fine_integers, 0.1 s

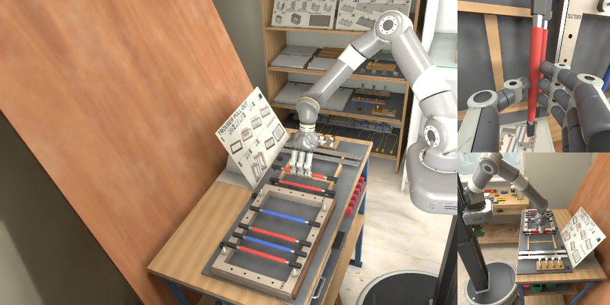R 527 -160 957, 7 25 -97, 24 94 26, 11, tips 0 -18 175, 30 16 178, 0 16 178, -30 16 178. Base. Camera 372 1226 2060, 26 -78 -58, -97 -23 -12
52688,-15953,95725,3787,30543,4029,1058,0,-1810,17543,3034,1622,17758,0,1578,17834,-3034,1586,17803,0,0,0

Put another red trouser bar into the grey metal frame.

53712,-12220,98135,3792,30581,4050,0,0,-585,17043,3034,1044,17566,0,774,17504,-3034,1010,17564,0,-1,0
